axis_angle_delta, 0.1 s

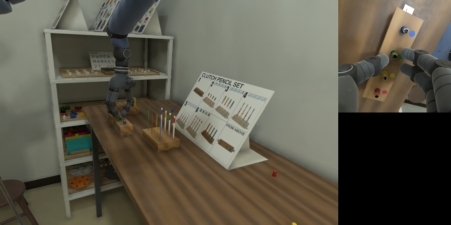R 628 20 77, -9 -7 -99, -98 -16 10, 20, tips 0 -22 176, 15 20 178, -15 20 178. Base. Camera 178 -846 412, 62 72 -32, 77 -64 5

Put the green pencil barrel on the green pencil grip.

position: 0.6 0.9 2.1; thumb: 0.0 0.0 0.0; index: 0.0 0.0 0.1; middle: 0.0 0.0 -0.1
base: 0.0 0.0 0.0
